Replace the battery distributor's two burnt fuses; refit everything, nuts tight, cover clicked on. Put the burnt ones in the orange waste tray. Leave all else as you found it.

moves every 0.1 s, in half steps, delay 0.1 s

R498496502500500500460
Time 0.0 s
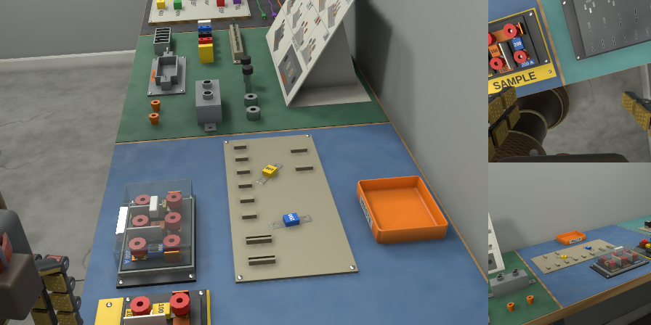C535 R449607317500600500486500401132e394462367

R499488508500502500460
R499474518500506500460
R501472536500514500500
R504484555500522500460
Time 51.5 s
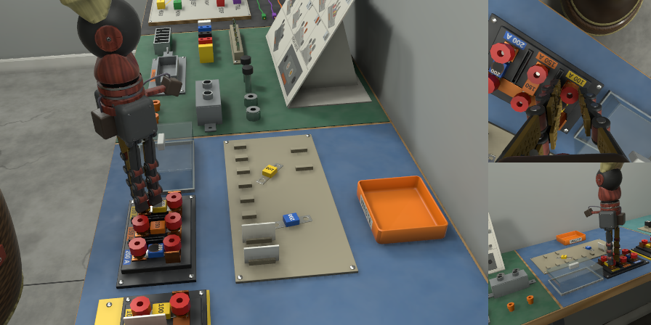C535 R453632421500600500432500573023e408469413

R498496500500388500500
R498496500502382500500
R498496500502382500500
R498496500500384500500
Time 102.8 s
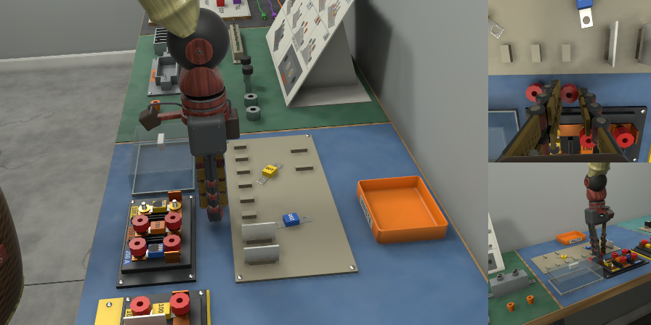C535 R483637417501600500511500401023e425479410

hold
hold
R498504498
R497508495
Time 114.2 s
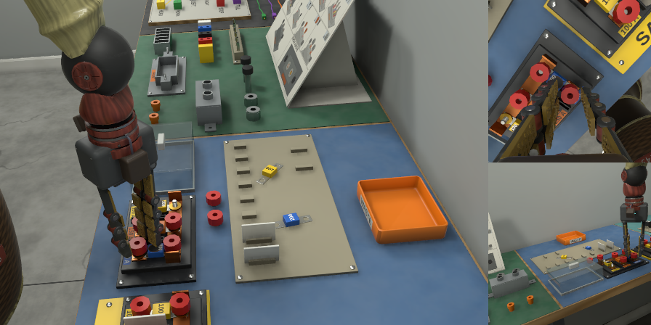C535 R455633396500600500423500437031e410469398

R496496497500618500500
R498498498500616500500
R498498500500616500500
R498498500500618500500
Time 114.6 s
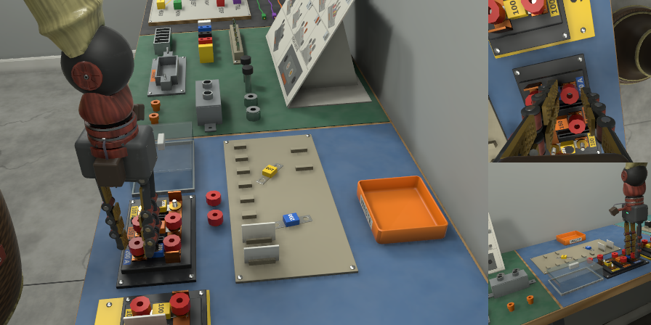C535 R455633395500600500402500519031e410469398

R498498500500618500500
R498498498500616500500
R498498498500590500500
R498498498500544500500
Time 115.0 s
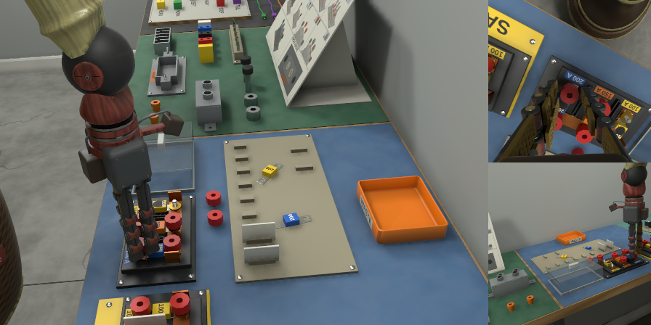C535 R455633396500600500451500587031e410469398

hold
hold
R496496499500500498488
hold
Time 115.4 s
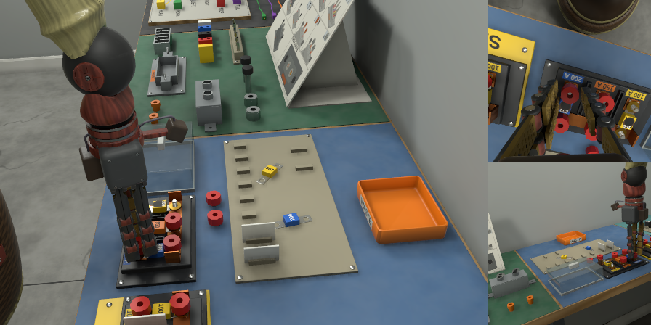C535 R456633395500600500461500592031e410469398

hold
hold
hold
hold
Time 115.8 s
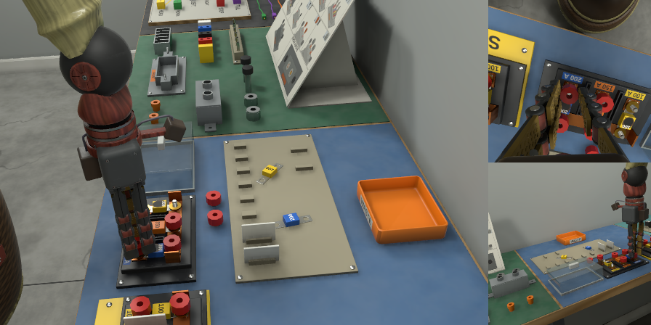C535 R455633396501600500461500592024e410469398

hold
R498498498500500500495
R498498498500492500500
R498498498500450500500
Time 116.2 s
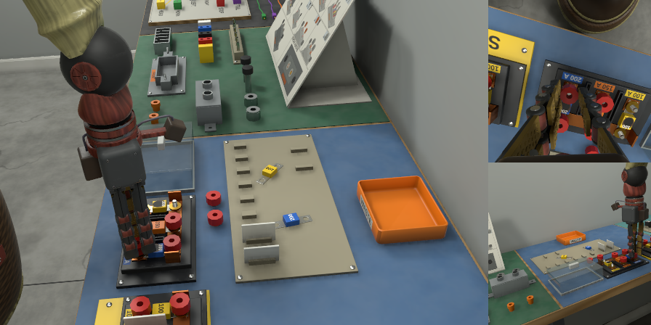C535 R455633396501600500460500592023e410469398

R498498498500406500500
R498498500500388500500
R500498500500384500500
R500498500500382500500
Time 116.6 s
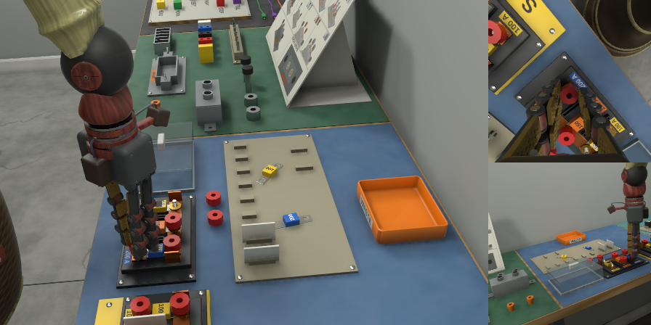C535 R455633396500600500411500546023e410469398

R500498500500382500500
R498498500500384500500
R498498500500384500500
R498498500500382500500
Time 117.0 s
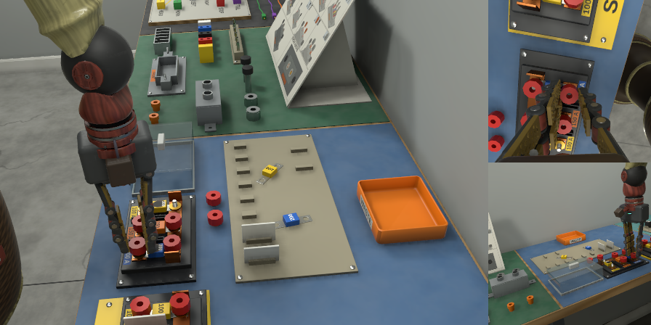C535 R455633395500600500408500461023e410469399

R498498500502382500500
R498498502502382500500
R498498502500382500500
R498498502500384500500
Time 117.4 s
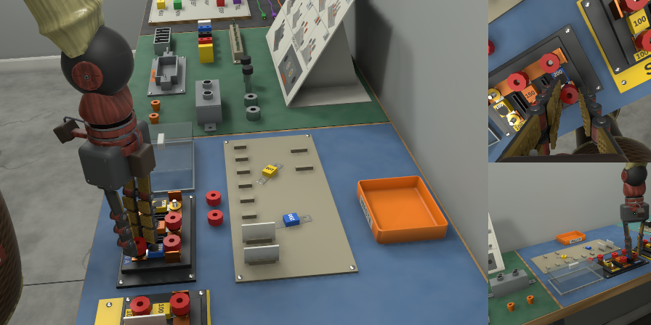C535 R455633395500600500473500404023e410469399

R498498502500384500500
R498498502500382500500
R496498501500382500500
R496496501500384500500
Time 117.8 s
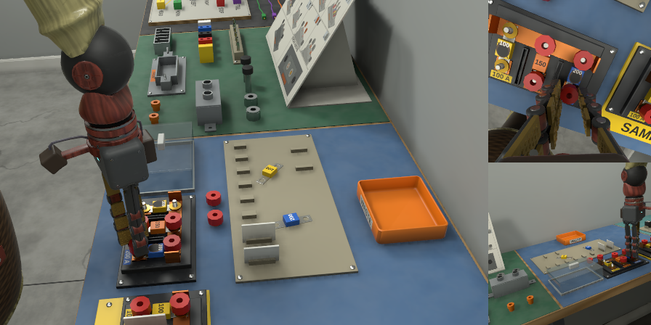C535 R455633395500600500557499418023e410469399

R496496501500384500500
R496496499500382500500
R496496499500382500500
R496496499500382500500
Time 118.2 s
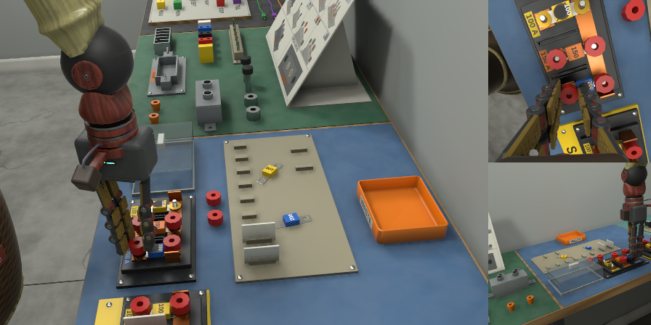C535 R455633395501600500600499492023e410469399

R496496499500382500500
R496496499500384500500
R496496499500392500510
R496496499500432500508
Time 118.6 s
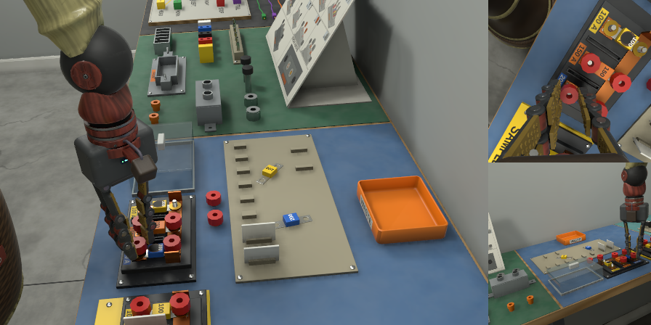C535 R455633396501600500570499571023e410469399

R496498499500476500500
R496498499500496500500
hold
hold
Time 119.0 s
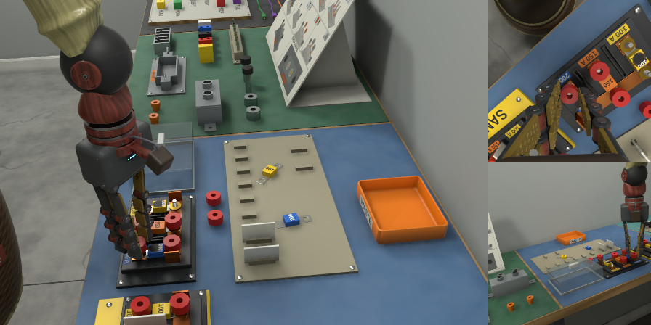C535 R455633396501600500554500584027e410469399

R500496498500510500500
R500496498500550500500
R498496498500592500500
R496496497500612500500
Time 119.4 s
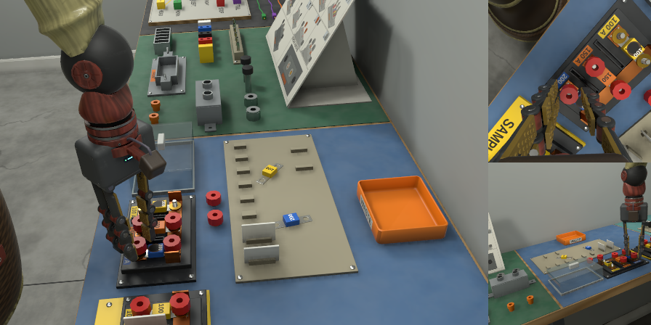C535 R455633396501600500574500568031e410469399

R498496500500618500500
R498496500500618500500
R498496498500616500500
R498498498500616500500
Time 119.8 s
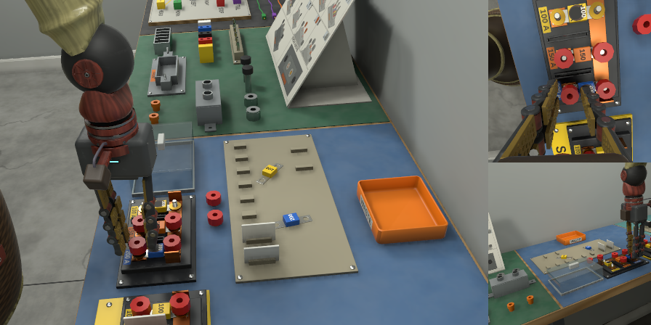C535 R455632396500600500599500487031e410469399

R498498498500618498500
R496498497500618498500
R496496499500618500500
R498496500502618500500
